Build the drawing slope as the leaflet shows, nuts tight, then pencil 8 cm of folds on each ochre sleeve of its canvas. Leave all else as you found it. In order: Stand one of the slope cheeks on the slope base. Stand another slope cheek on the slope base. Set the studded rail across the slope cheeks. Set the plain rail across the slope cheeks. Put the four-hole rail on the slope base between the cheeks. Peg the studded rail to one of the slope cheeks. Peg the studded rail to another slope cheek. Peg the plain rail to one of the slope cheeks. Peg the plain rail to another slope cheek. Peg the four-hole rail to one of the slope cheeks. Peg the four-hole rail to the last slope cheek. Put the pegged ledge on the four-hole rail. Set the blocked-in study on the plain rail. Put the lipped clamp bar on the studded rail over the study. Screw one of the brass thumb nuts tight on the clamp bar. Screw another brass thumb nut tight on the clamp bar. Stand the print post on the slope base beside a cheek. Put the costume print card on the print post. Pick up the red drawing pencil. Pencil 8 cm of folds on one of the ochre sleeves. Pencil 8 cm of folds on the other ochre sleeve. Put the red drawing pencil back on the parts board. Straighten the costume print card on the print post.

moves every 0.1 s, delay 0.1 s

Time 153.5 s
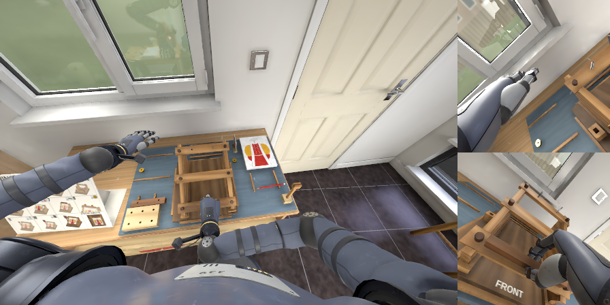C552 R471662308493590542492457590010t515533624i524558625m507559625r490543556l478542551e557617274 L411622349502597526496526403006t556407586i528372612m504398626r485391619l461397600e358563252 E506552

Lt480509504i501511506m501538446r502550442l513553452
Lt490504501i500508504r500511462l508518461
Lt498503501r501500489
Lt500503501m500499494r500499494l501499495
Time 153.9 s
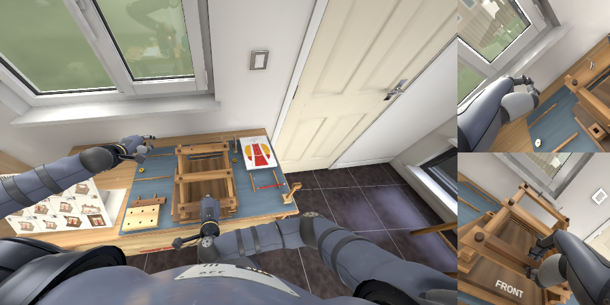C552 R471662308493590542492457590010t515533624i524558625m507559625r490543556l478542551e557617274 L411622349501597526496526403000t533419594i529388621m505461569r490463563l478464558e358563252 E506552

R500500500t502510497i499494498m500496498 L505491502i500501500r500499497
Rt500501500i500499500m500499500 L515475506t500501500r500500497
Rt500499500i500502500m500501500 L523470509501499500500r500500499
Rt500497500i500503500m500503500 L531476512t499500499e516547518
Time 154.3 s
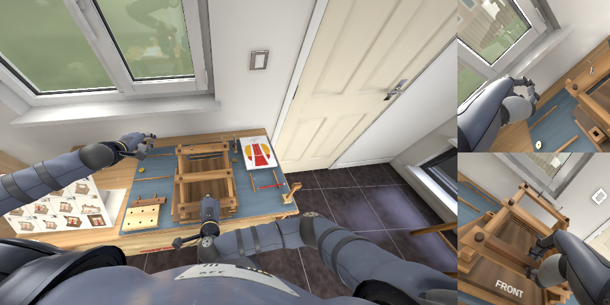C552 R471662308493590542492457590012t515532624i524559626m507560625r490543556l478542551e557617274 L415615350501596526496526404000t534422595i529390621m505460564r490462559l478463555e360566255 E506552

R500500499t500497500i500504500m500504500 L537483513e525556527
R500498499t500493500i500508500m500507500r500499502l500499501 L543486516499500499500
R501496499t500495500r500497503l501497503 L548488518
R502490496r500499505l501498505 L551490518
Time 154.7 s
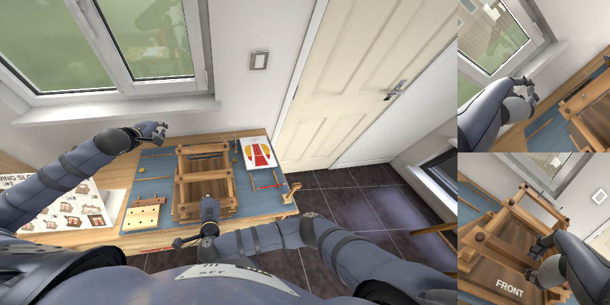C552 R471662307493590542492457590024t515527624i524566626m507566625r490542557l478541551e557617274 L432608357502597526497526403000t533422594i529390621m505460564r490462559l478463555e374589271 E506552

R503483494r500499503 L552492518500499500500
R514479501499501500500r500500502l500500502 L552494518
R528479513497502500500r500501503l500500503e527490511 L552495517
R538483523495503501500r500501504e537485513 L552496517500499499500
